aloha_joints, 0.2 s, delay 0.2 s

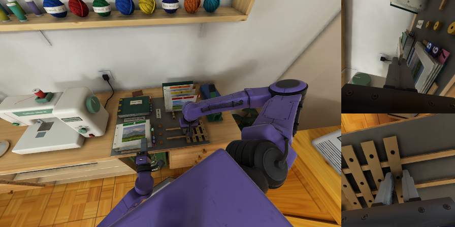R joints 115 78 37 132 -85 -77 101, 345 -295 788, 0 0 -100, 40 92 0, 20. L joints 4 28 109 116 119 -58 -160, 394 -43 840, 92 -40 0, -3 -9 -100, 4. Torso joints 717. Base. Head -31 54. Camera 113 -38 1424, 50 -31 -81, -52 -85 0
[0.071, 0.493, 1.904, 2.031, 2.069, -1.006, -2.793, 0.04, 2.001, 1.365, 0.645, 2.305, -1.478, -1.351, 1.756, 0.21, 0.717, 0.000, 0.000, 0.000, -0.546, 0.939]

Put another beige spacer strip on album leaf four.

[0.071, 0.494, 1.903, 2.031, 2.065, -1.007, -2.791, 0.00, 2.089, 1.428, 0.665, 2.351, -1.377, -1.476, 1.768, 0.12, 0.717, 0.000, 0.000, 0.000, -0.545, 0.939]
